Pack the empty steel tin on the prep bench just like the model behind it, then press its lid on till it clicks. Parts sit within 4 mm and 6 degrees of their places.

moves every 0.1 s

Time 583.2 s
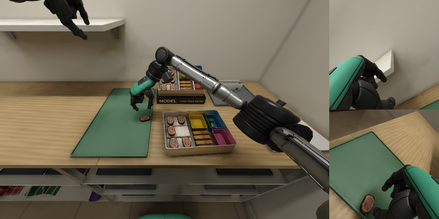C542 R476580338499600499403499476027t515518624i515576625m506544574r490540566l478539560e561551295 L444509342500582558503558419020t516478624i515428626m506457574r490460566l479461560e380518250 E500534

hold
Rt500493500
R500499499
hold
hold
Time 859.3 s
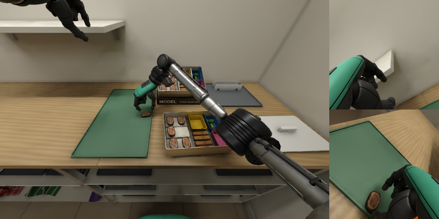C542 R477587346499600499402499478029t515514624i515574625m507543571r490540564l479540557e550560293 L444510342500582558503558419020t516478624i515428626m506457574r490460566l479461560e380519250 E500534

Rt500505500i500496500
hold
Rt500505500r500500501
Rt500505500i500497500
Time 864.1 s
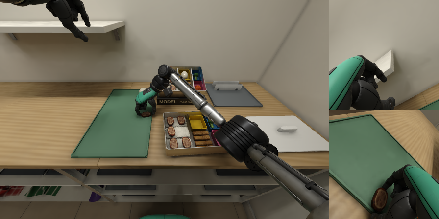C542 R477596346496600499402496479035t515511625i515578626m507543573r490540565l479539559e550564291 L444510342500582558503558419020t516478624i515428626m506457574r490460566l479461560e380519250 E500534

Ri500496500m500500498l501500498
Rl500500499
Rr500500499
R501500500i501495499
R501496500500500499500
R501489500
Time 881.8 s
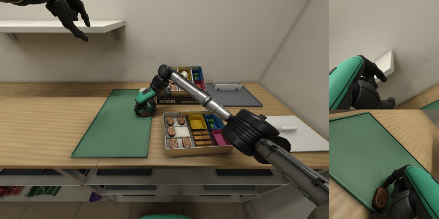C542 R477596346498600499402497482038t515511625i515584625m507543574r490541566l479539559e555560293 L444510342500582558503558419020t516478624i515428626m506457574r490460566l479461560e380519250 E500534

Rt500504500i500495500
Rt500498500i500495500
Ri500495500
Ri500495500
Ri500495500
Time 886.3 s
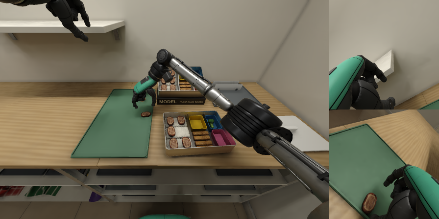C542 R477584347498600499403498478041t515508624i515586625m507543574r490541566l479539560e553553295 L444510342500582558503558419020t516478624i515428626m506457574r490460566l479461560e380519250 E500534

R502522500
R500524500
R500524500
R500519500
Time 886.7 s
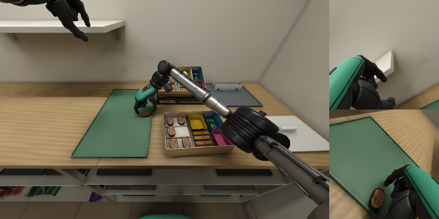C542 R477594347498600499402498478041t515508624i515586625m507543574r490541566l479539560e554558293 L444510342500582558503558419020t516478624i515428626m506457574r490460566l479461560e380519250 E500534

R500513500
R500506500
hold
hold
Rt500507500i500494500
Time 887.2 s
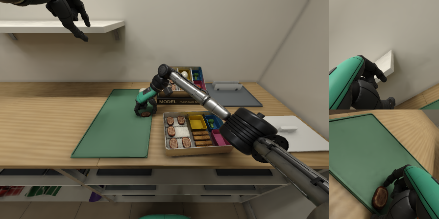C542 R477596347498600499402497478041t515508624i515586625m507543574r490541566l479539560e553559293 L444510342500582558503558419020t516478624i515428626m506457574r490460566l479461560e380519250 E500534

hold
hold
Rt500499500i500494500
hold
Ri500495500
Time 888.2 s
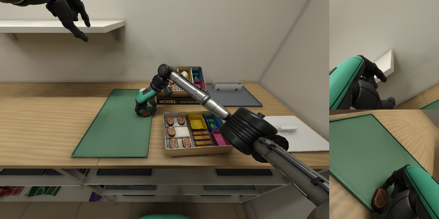C542 R477596347497600499402497478035t515511624i515578625m507543574r490541566l479539559e553559293 L444510342500582558503558419020t516478624i515428626m506457574r490460566l479461560e380519250 E500534

hold
Ri501495500
R501501500t500503500i501498500m500500499l500500499
Rm500500498r500500499
Rr500500498l500500498
Ri500497500m500500498
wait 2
R500495500
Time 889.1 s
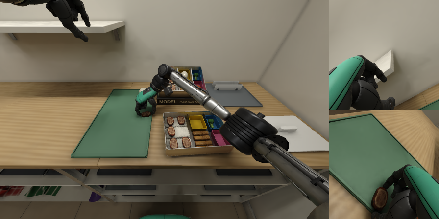C542 R477596347498600499402497478034t515513624i514579625m507544572r490540564l479539558e553559293 L444510342500582558503558419020t516478624i515428626m506457574r490460566l479461560e380519250 E500534

R500488500
R500479500500500499500t500502500i501497500
R500473500t500502500i501497500
R500476500501500499500t500502500
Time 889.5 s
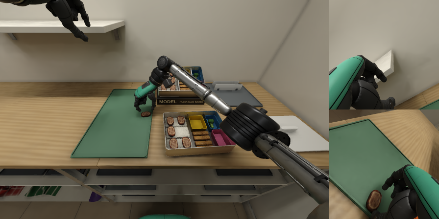C542 R477587347499600499402498478030t515515624i515575625m507544572r490540564l479539558e553556294 L444510342500582558503558419020t516478624i515428626m506457574r490460566l479461560e380519250 E500534

R500487499t500502500i500498500
Rt500503500i500497500m500500503r500500502l500500502
R500500500t500505500i500495500
Ri500495500
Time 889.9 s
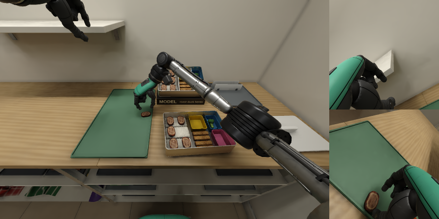C542 R477586347499600499402499478024t515519624i515571626m507543574r490540565l478539559e553555294 L444510342500582558503558419020t516478624i515428626m506457574r490460566l479461560e380519250 E500534

Rt500504500i500495500
Rt500504500i500495500
Ri500495500
Rt500503500i500495500
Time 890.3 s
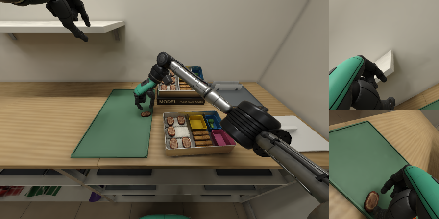C542 R477586347499600499402499478017t515523624i516565626m507543574r490540566l478539559e553555294 L444510342500582558503558419020t516478624i515428626m506457574r490460566l479461560e380519250 E500534

Rt500504500i500495500
Ri500494500
R500496500t499504500i500494500
R500492500t499504500i500494500
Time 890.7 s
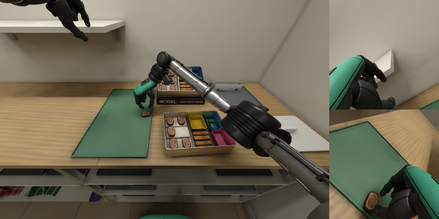C542 R477585347499600499402499478009t515527624i516559626m507543574r490540566l478539559e553554294 L444510342500582558503558419020t516478624i515428626m506457574r490460566l479461560e380519250 E500534

R500488500t500504500i501494500
R500487499t500502500i500501500
R498490499500499500500t500495500i499514499
R496495499499498500500t500488500i499520499
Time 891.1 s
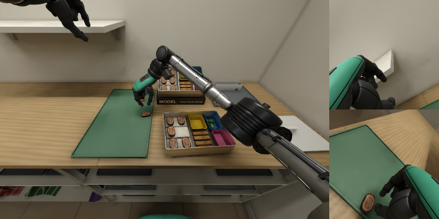C542 R476580347499600499403499477011t515527624i516563625m507544574r490540566l478539559e552552295 L444510342500582558503558419020t516478624i515428626m506457574r490460566l479461560e380519250 E500534

Rt500484500i499522500
R499500500500499500500t500484500i500518500
Rt500489500
hold
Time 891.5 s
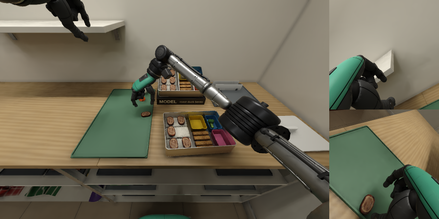C542 R476580347499600499403499476039t515510624i515584625m507544574r490540566l478539559e551551295 L444510342500582558503558419020t516478624i515428626m506457574r490460566l479461560e380519250 E500534

Ri500502500
hold
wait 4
R502506500500501500500
R504513500499502501500
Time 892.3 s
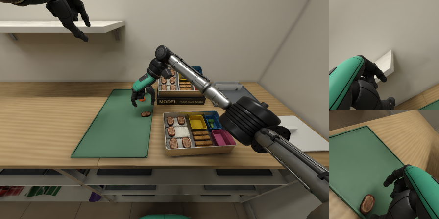C542 R476581347499600499403499476041t515508624i515585625m507544574r490540566l478539559e551552295 L444510342500582558503558419020t516478624i515428626m506457574r490460566l479461560e380519250 E500534

R503519500
R501522500
R500524500
R500524499
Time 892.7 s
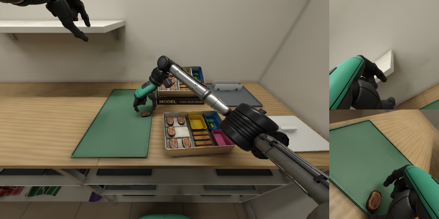C542 R477590347498600498403498478041t515508624i515585625m507544574r490540566l478539559e552557294 L444510342500582558503558419020t516478624i515428626m506457574r490460566l479461560e380519250 E500534

R500519500
R501513500
R500506500
hold
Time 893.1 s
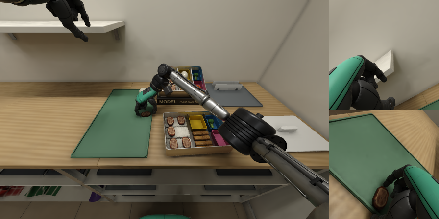C542 R477596347498600498403498478041t515508624i515585625m507544574r490540566l478539559e552559293 L444510342500582558503558419020t516478624i515428626m506457574r490460566l479461560e380519250 E500534

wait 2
Rt500503500i500497500
Rt500506500i500495500
hold
Rt500504500i500495500
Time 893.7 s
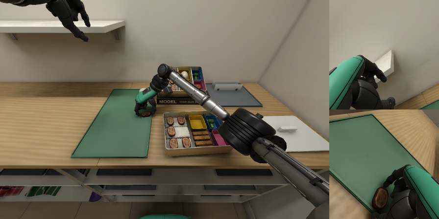C542 R477596347498600498403498478036t515512624i515583625m507544574r490540566l478539559e552559293 L444510342500582558503558419020t516478624i515428626m506457574r490460566l479461560e380519250 E500534

Rt500499500i500495500
Ri500495500
Ri500495500
Ri500495500
Ri500495500
hold
Ri500495500
hold
Ri501495500
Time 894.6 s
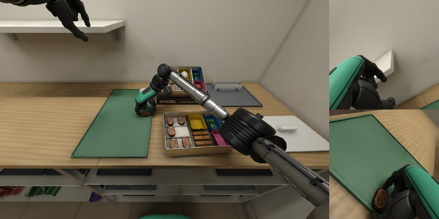C542 R477596347498600498403497478035t515511624i514579626m507544574r490540566l478539559e552559293 L444510342500582558503558419020t516478624i515428626m506457574r490460566l479461560e380519250 E500534

Ri501495500
Ri501494500
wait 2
Rt500503500i500497499m500500499
Rm500500498r500500499l501500499
Rt500503500
Rm500500498r500500498l500500498
Ri501496500
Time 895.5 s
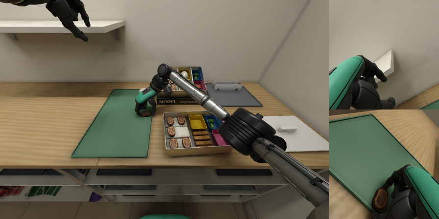C542 R477596347498600498403498478034t515512624i514578625m507544572r490540564l479539558e552559293 L444510342500582558503558419020t516478624i515428626m506457574r490460566l479461560e380519250 E500534

hold
R501499500
R501495500
R501488500
R500479500
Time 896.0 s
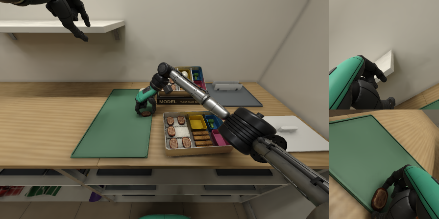C542 R477594347498600498403498478032t515513624i515577625m507544572r491540564l478539557e553559293 L444510342500582558503558419020t516478624i515428626m506457574r490460566l479461560e380519250 E500534

R500474500501500499500
R500481499t500502500i500498500
Ri500498500
R500499500t500503500m499500503r500500503l500500502
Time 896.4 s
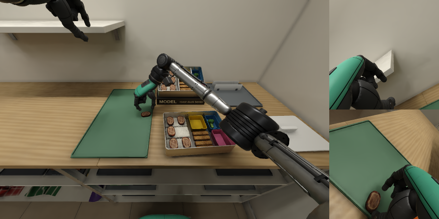C542 R477587347499600499402499478029t515515624i515573625m507544572r491540564l478539557e553556294 L444510342500581558503558419020t516478624i515428626m506457574r490460566l479461560e380519250 E500534

Rt500505500i500496500
Rt500505500m500500502
Rt500505500i500496500
Rt500504500i500496500
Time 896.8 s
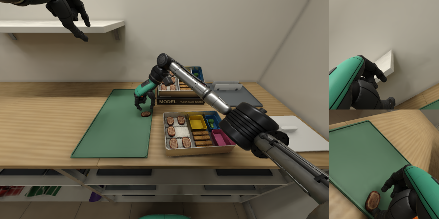C542 R477587347499600499403499478022t515520624i516570625m506543574r491540566l478539559e552556294 L444510342500582558503558419020t516478624i515428626m506457574r490460566l479461560e380519250 E500534

Rt500504500i500496500
Rt500504500i500496500
Rt500504500i500496500
R500498500t500505500i500496500
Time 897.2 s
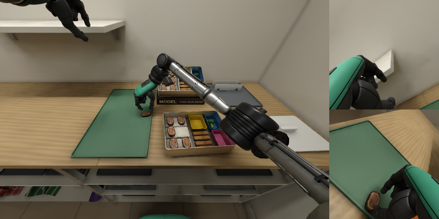C542 R477587347499600499403499478015t515524624i516565625m507543574r491540566l478539559e552556294 L444510342500582558503558419020t516478624i515428626m506457574r490460566l479461560e380519250 E500534

R500494500t500505500i500496500
R500488500t500505500i500496500
R500484499t499505500i500496500
R499484499t499496500i499507500
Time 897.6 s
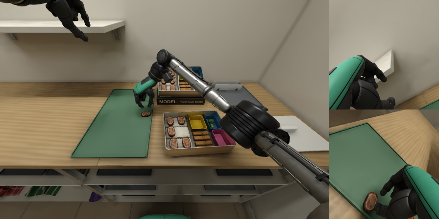C542 R477583347499600499402499478007t515530624i516560625m507543574r491540566l478539559e552554294 L444510342500582558503558419020t516478624i515428626m506457574r490460566l479461560e380519250 E500534

R497490500t499489500i499514500
R496497500t500483500i499519500
Rt501482500i500519500
hold
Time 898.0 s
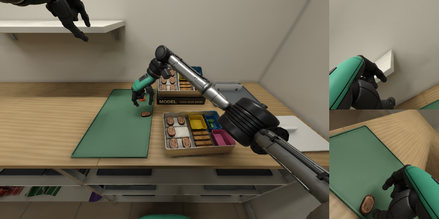C542 R476580347499600499403499478031t515515625i515579626m506544574r491540566l478539559e551552295 L444510342500582558503558419020t516478624i515428626m506457574r490460566l479461560e380519250 E500534

Rt500493500
hold
hold
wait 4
R503506500
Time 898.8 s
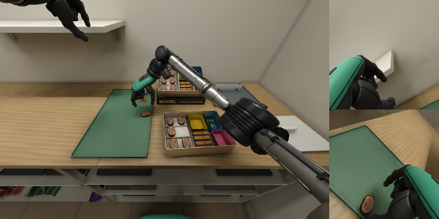C542 R476580347499600499403499478041t515508625i515585625m506543574r491540566l478539559e551552295 L444510342500582558503558419020t516478624i515428626m506457574r490460566l479461560e380519250 E500534

R504512501500500501500
R504519501
R501522500
R500525499
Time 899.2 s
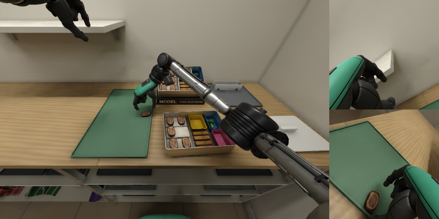C542 R477588347498600499403498478041t515508625i515585625m506543574r491540566l478539559e552556294 L444510342500582558503558419020t516478624i515428626m506457574r490460566l479461560e380519250 E500534

R500523500
R500518500
R500512500
R500506500
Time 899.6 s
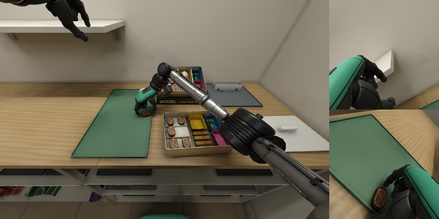C542 R477595347498600499403498478041t515508625i515585625m506543574r491540566l478539559e552560293 L444510342500582558503558419020t516478624i515428626m506457574r490460566l479461560e380519250 E500534

R500502500
hold
hold
Rt500505500i500495500
hold
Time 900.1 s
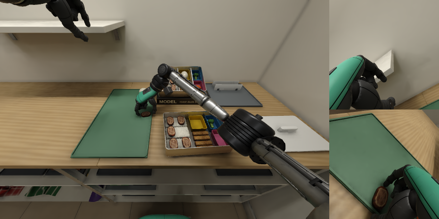C542 R477596347498600499403498478039t515510625i515584625m506543574r491540566l478539559e552560293 L444510342500582558503558419020t516478624i515428626m506457574r490460566l479461560e380519250 E500534

Rt500505500
Rt500504500i500495500
Rt500498500i500495500
hold
Ri500495500
Ri500495500
hold
Ri500495500
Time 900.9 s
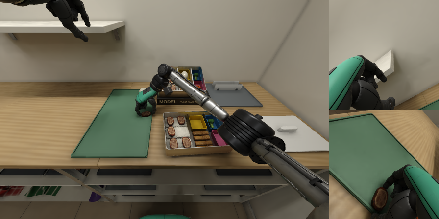C542 R477596347498600499403498478036t515510625i514579626m506543574r491540566l478539559e552560293 L444510342500582558503558419020t516478624i515428626m506457574r490460566l479461560e380519250 E500534

Ri500495500
Ri500498500
Rt500502500i501497500m500500499r500500499
Rm500500498r500500498l501500499
Rt500502500l501500498
Rt500502500m500500498r500500498
Ri500496500
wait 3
R501495500
